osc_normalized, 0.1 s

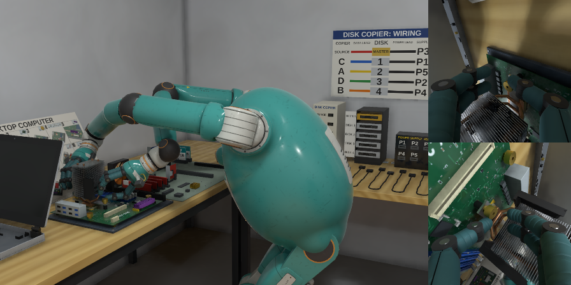R 498 192 65, 81 22 -55, 39 49 78, 19, tips 0 -18 145, 12 18 147, -12 18 147. L 625 158 64, 5 76 -65, -35 -60 -72, 22, tips 0 20 145, 12 -19 147, -12 -19 146. Base. Camera -86 1540 500, 17 -97 -19, -98 -18 -1

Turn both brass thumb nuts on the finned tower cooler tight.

[-0.018, 0.029, 0.002, 0.000, 0.000, 0.000, 0.68, 0.000, -0.006, 0.003, 0.000, 0.000, 0.000, 0.000, 0.000, 0.000, -0.033, 0.004, 0.004, 0.000, 0.000, 0.000, 0.65, 0.000, 0.000, 0.000, 0.000, 0.000, 0.000, 0.000, 0.000, 0.000, 0.000, 0.000, 0.000]
